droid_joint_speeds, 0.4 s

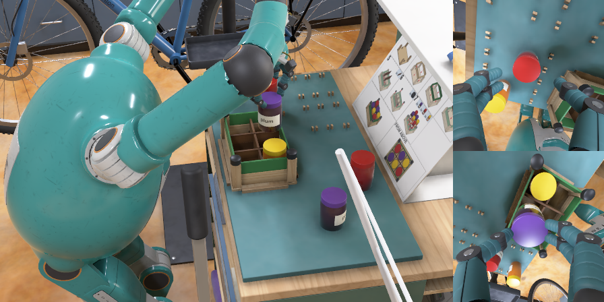R joints 150 46 -95 97 -51 84 46, 417 1 1084, 0 0 -100, -87 -50 0, 45, tips 0 -31 145, 12 31 146, -12 32 146. L joints 137 82 -96 111 -65 88 -19, 452 235 1029, 0 0 -100, 26 -96 0, 76, tips 0 47 145, 12 -46 146, -12 -46 147. Torso joints 411. Base. Camera 177 -1278 1935, 8 78 -62, 99 -13 -4

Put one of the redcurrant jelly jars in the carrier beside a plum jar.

[-0.07, -0.01, -0.03, 0.10, -0.08, -0.11, 0.05, 0.76, 0.000, 0.000, 0.000, 0.000, 0.000, 0.000, 0.000, 0.000, 0.000, 0.00, 0.00, 0.00, 0.00, 0.00, 0.00, 0.00, 0.39, 0.000, 0.000, 0.000, 0.000, 0.000, 0.000, 0.000, 0.000, 0.000, 0.000, 0.000, 0.000, 0.000]
